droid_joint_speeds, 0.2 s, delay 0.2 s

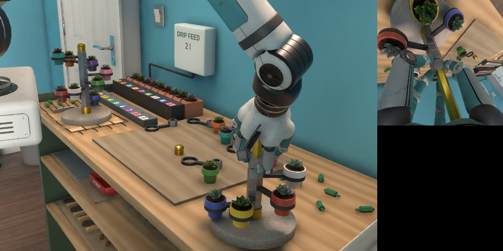R joints 31 38 101 40 56 -133, 565 -143 168, 15 52 -84, 20 81 55, 53, tips 0 -35 147, 19 -3 151, 21 28 146, -21 28 146, -21 -5 152. Torso joints 804. Camera 160 -844 504, 33 89 -33, 94 -35 0

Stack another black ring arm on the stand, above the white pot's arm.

[0.00, 0.00, 0.00, 0.00, 0.00, 0.00, 0.64, 0.000, -0.010, 0.000, 0.000, 0.000, 0.000, 0.004, 0.010, 0.000, -0.005, 0.009, 0.000, 0.000, 0.000, 0.000, 0.000]
